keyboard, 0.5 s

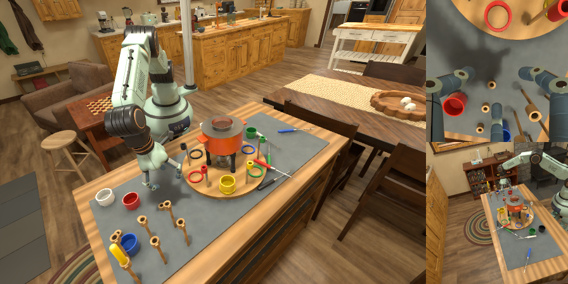R -191 490 464, 16 97 16, 41 9 -91, 70, tips 0 -43 147, 37 22 147, -37 21 147. Base. Camera 639, -4 61 79, 100 6 0

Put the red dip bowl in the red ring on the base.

> a111 f38 s6 k3 l4
